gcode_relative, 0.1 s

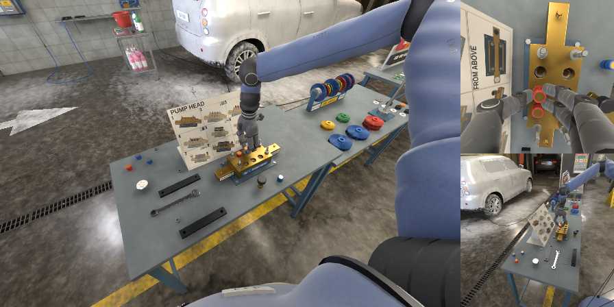R 706 -257 96, 0 0 -100, -96 -28 0, 14, tips 0 -17 176, 15 19 178, -15 19 178. Base. Head -15 46. Camera 135 -27 696, 67 -18 -72, -26 -97 0

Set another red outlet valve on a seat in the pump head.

G91 G1 X0.1 Y0.1 Z-1.8 A0.0 B0.0 C0.0 S0.0
